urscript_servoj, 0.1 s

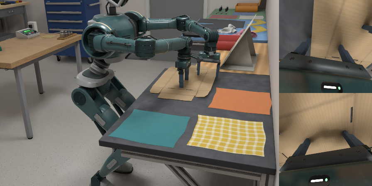R joints 92 24 -97 97 -89 84 -108, 446 -56 795, 0 0 -100, 1 -100 0, 110. L joints 92 17 -98 68 97 -86 -38, 545 81 801, -5 0 -100, -100 -2 5, 91. Torso joints 251. Base. Camera 809 -1572 1358, -35 86 -37, 93 36 -4
servoj([1.6104, 0.4156, -1.6933, 1.6964, -1.5473, 1.4607, -1.8764]) # right
rq_move(1) # right
servoj([1.6123, 0.2969, -1.7027, 1.1939, 1.6900, -1.5049, -0.6619]) # left
rq_move(45) # left
set_torso([0.251])
set_base([0.000, 0.000, 0.0000])

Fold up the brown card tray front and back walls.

servoj([1.6001, 0.4151, -1.7013, 1.6931, -1.5569, 1.4502, -1.8741]) # right
rq_move(0) # right
servoj([1.6190, 0.2965, -1.6957, 1.1962, 1.6981, -1.5157, -0.6641]) # left
rq_move(47) # left
